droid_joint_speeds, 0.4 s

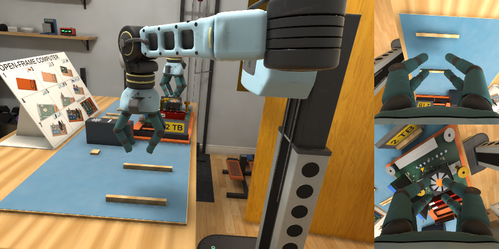R joints 93 70 -100 127 -92 83 86, 377 -240 127, -1 2 -100, -88 48 2, 19, tips 18 -18 131, 19 18 131, -19 17 131, -19 -18 131. L joints 111 78 -115 120 91 -83 -137, 402 320 142, 0 -1 -100, 100 4 0, 31, tips 19 24 131, 19 -23 131, -19 -24 131, -19 24 131. Torso joints 742. Base. Camera 291 857 396, 1 -94 -35, -100 -4 6

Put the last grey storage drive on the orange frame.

[0.00, 0.35, -0.01, -0.17, -0.01, 0.01, 0.71, 0.83, 0.000, 0.000, 0.000, 0.000, 0.000, 0.000, 0.000, 0.000, 0.000, 0.000, 0.000, 0.000, -0.01, 0.00, -0.01, 0.00, -0.01, 0.02, 0.00, 0.72, 0.000, 0.000, 0.000, 0.000, 0.000, 0.000, 0.000, 0.000, 0.000, 0.000, 0.000, 0.000, 0.008, 0.000, 0.000, 0.000]
